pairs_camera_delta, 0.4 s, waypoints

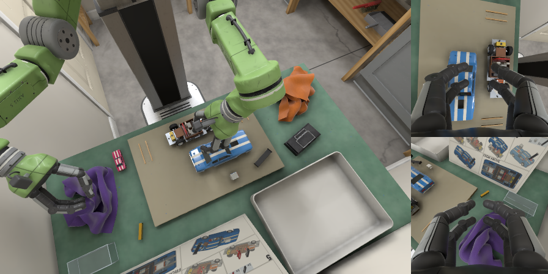R -298 147 482, 66 58 48, -52 81 -28, 13, tips 18 -14 147, 18 14 146, -18 14 146, -18 -15 146. L -2 -1 569, -40 37 84, -42 -89 20, 40, tips 18 28 146, 18 -28 147, -18 -28 146, -18 28 146. Base. Camera 643, -3 -35 -94

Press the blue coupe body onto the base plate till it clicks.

R: position x=+0 y=+0 z=+0 grip=+1 thumb thumb_x=+0 thumb_y=+1 thumb_z=+0 index index_x=+0 index_y=+0 index_z=+0 middle middle_x=+0 middle_y=+0 middle_z=+0 ring ring_x=+0 ring_y=+0 ring_z=+0 | L: position x=+42 y=+20 z=+3 rotation rx=-2.7 ry=+11.0 rz=-2.4 grip=+45 thumb thumb_x=+0 thumb_y=+23 thumb_z=+0 index index_x=+0 index_y=-23 index_z=+0 middle middle_x=+0 middle_y=-24 middle_z=+0 ring ring_x=+0 ring_y=+23 ring_z=+0 | base forward=+0 left=+0 turn_left=+0.0
